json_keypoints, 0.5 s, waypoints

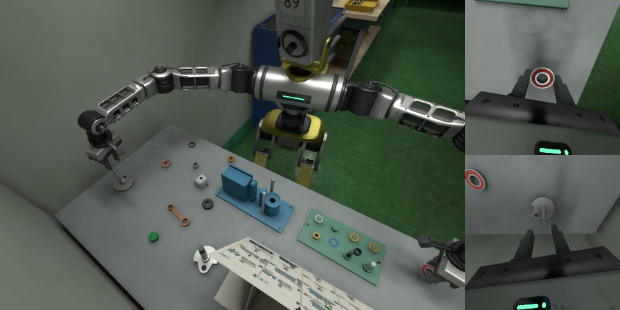R 483 -581 152, 2 -21 -98, 100 5 0, 36. L 430 507 37, 0 0 -100, -93 36 0, 45. Base. Camera 786 74 764, -60 -29 -75, -38 92 -5
{"right": {"points": [481.2, -555.9, 269.7, 455.2, -582.5, 152.3, 510.7, -579.5, 152.5]}, "left": {"points": [430.1, 506.6, 156.7, 399.6, 518.4, 36.7, 460.7, 495.0, 36.7]}, "base": [0.0, 0.0, 0.000]}

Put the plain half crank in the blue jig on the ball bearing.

{"right": {"points": [481.1, -556.2, 269.4, 455.2, -582.8, 152.0, 510.7, -579.8, 152.2]}, "left": {"points": [414.0, 325.2, 207.7, 387.4, 333.8, 87.8, 440.2, 317.0, 87.6]}, "base": [-0.1, 0.0, 0.000]}
